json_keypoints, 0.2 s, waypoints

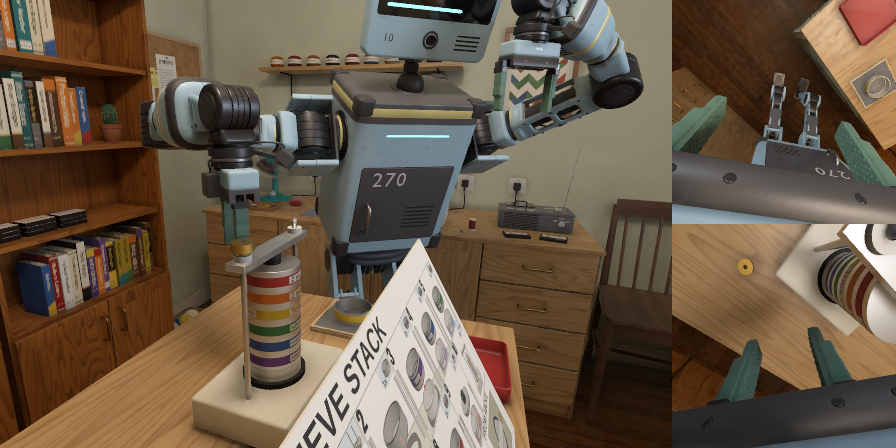R 410 -461 227, 0 0 -100, 97 23 0, 48. L 339 136 457, 0 0 -100, 0 -100 0, 110. Base. Camera 1064 -498 421, -92 29 -25, 30 95 2
{"right": {"points": [410.1, -461.6, 347.1, 377.3, -469.0, 227.0, 443.0, -453.3, 227.2]}, "left": {"points": [338.9, 135.7, 576.5, 339.0, 70.6, 456.5, 339.0, 200.6, 456.5]}, "base": [0.0, 0.0, 0.000]}

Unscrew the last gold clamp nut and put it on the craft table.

{"right": {"points": [443.9, -463.0, 383.5, 409.6, -459.4, 263.7, 476.7, -467.5, 263.3]}, "left": {"points": [339.4, 135.9, 575.7, 339.3, 70.9, 455.7, 339.3, 200.9, 455.6]}}
